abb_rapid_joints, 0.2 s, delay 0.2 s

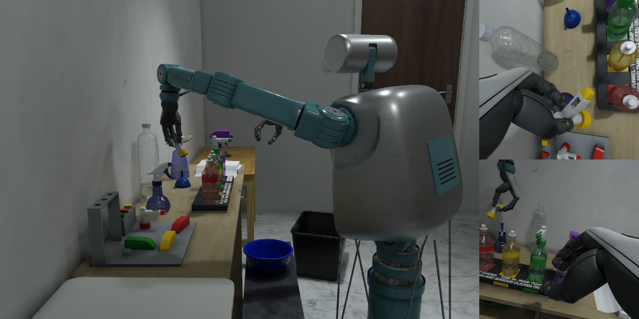R joints 68 32 -41 105 73 -55 27, 578 -27 951, -4 64 -77, 81 47 35, 32, tips 15 24 124, 21 70 125, 4 71 125. L joints 130 35 -115 46 108 -94 1, 611 379 992, -54 12 -83, -83 6 55, 12, tips 15 -31 124, 24 -57 125, 7 -59 126. Torso joints 170. Base. Camera -521 1212 1225, 69 -69 -21, -71 -71 -2
T_ROB_R: MoveAbsJ [67.9,32.4,-40.6,105.1,72.8,-55.2,26.7], vmax, fine, tool0;
T_ROB_R: g_MoveTo 31.8;
T_ROB_R: Set_thumb [15.1,23.5,124.2];
T_ROB_R: Set_index [21.4,69.8,125.4];
T_ROB_R: Set_middle [4.0,70.7,125.5];
T_ROB_L: MoveAbsJ [130.1,34.6,-114.7,45.8,107.7,-94.0,0.9], vmax, fine, tool0;
T_ROB_L: g_MoveTo 11.9;
T_ROB_L: Set_thumb [15.4,-31.4,124.2];
T_ROB_L: Set_index [24.3,-57.4,125.4];
T_ROB_L: Set_middle [6.8,-59.1,125.7];
Set_torso [170.4];
Set_base [0.0,0.0,0.0];

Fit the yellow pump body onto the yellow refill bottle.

T_ROB_R: MoveAbsJ [68.0,32.4,-40.6,105.2,72.8,-55.3,26.8], vmax, fine, tool0;
T_ROB_R: Set_thumb [15.0,23.4,124.2];
T_ROB_R: Set_index [21.4,70.0,125.4];
T_ROB_R: Set_middle [4.0,70.7,125.4];
T_ROB_L: MoveAbsJ [136.1,23.9,-120.6,61.2,98.9,-93.4,46.7], vmax, fine, tool0;
T_ROB_L: g_MoveTo 0.0;
T_ROB_L: Set_thumb [18.1,-50.0,118.2];
T_ROB_L: Set_index [22.1,-47.5,121.6];
T_ROB_L: Set_middle [6.1,-51.7,122.7];
Set_torso [169.4];
